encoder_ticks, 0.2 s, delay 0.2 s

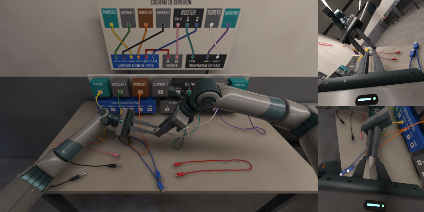R joints 80 36 -73 124 79 -70 17, 537 -6 173, 20 54 -82, 94 -34 0, 34. L joints 44 31 -43 89 136 -74 -119, 546 21 164, -34 -94 0, -69 25 -68, 16. Torso joints 648. Base. Head 0 36. Camera 140 0 590, 81 0 -59, 0 -100 0
2953,2462,1219,3458,2948,1249,2240,34,2544,2398,1560,3056,3595,1204,698,16,648,0,0,2048,2047,2458

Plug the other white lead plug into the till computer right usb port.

2953,2462,1219,3458,2948,1249,2239,34,2594,2433,1466,3054,3664,1246,1069,0,648,0,0,2048,2046,2457
